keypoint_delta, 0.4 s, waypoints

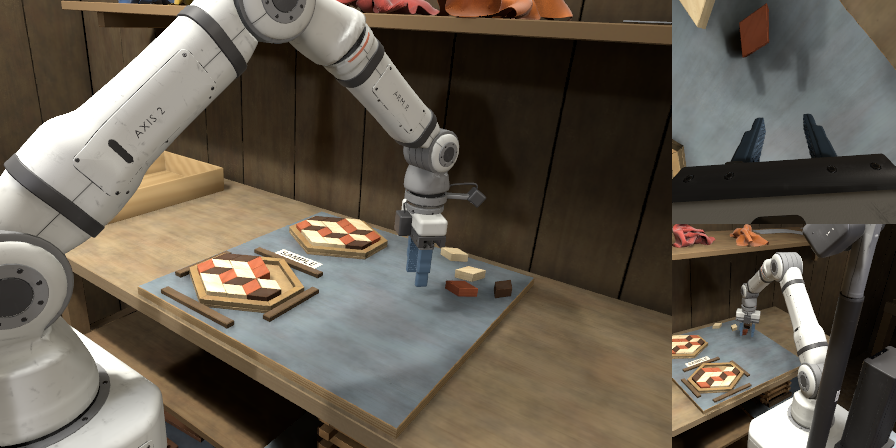R 161 417 824, 0 100 1, 15 1 -99, 44. Base. Camera 495, 2 37 93, 100 -4 0

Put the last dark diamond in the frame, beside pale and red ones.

R641515499493499497512499501 B500500500
